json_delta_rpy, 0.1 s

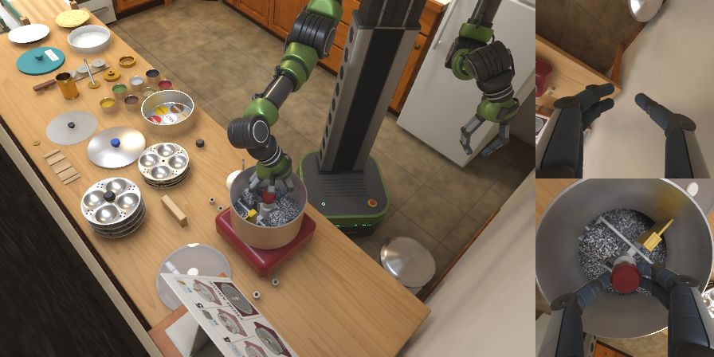R 665 -505 221, 6 -6 -100, -6 -100 5, 32, tips 0 -25 145, 12 24 146, -12 25 146. L 603 56 337, 33 -11 -94, 28 96 -1, 28, tips 0 23 146, 12 -23 147, -12 -22 146. Base. Camera 1250 -587 1064, -61 8 -79, 6 100 5

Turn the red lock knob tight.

{"right": {"position": {"x": 0.3, "y": -0.1, "z": 0.1}, "rotation": {"roll": 0.5, "pitch": 0.4, "yaw": -11.2}, "grip": 0.14, "middle": {"middle_x": 0.0, "middle_y": 1.4, "middle_z": 0.9}}}
